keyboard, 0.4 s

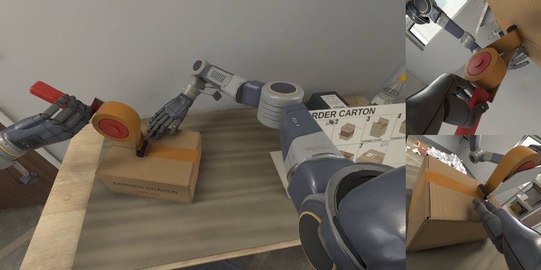R -100 514 453, -16 97 -15, -70 -22 -68, 30, tips 56 104 74, 26 143 97, 4 154 101, -18 144 98, -39 123 85. L -315 304 346, 22 -5 97, -97 13 23, 8, tips 34 -37 122, 26 -68 127, 4 -52 122, -12 -51 120, -27 -56 109. Base. Head -20 50. Camera 625, 0 77 64, 100 0 0

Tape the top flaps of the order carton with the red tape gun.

R> f3 x14 L> a35 f2 w6 l1 x8 ring 0 1 0
